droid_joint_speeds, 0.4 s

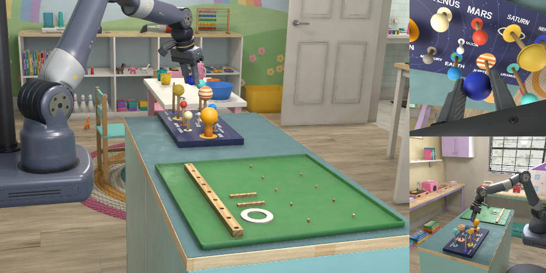R joints -37 39 63 -2 60 5, 540 351 184, 25 15 -96, -53 85 -1, 34. Torso joints 447. Base. Camera 104 -1400 523, 26 92 -29, 97 -26 3

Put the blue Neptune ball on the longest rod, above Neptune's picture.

[-0.29, 0.33, -0.65, 0.06, 0.31, -0.22, 1.00, 0.000, 0.000, 0.000, 0.000]
